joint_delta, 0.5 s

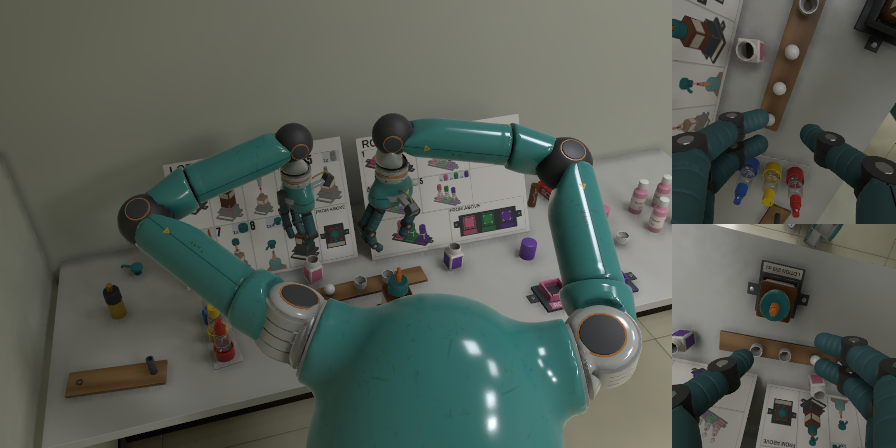R joints 135 27 -70 91 -69 96 147, 374 105 251, 1 0 -100, -63 78 -1, 48, tips 0 -33 145, 12 32 146, -12 32 146. L joints 98 93 -48 124 109 -101 99, 400 292 211, 5 2 -100, -75 -66 -5, 25, tips 0 22 146, 12 -20 147, -12 -20 147. Torso joints 404. Base. Camera -587 35 1058, 77 14 -63, 15 -99 -3

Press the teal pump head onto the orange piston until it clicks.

R500502500502500500500501t500500500i500500500m500500500 L501498500501500499502501t500500500i500500500m500500500 B499549447
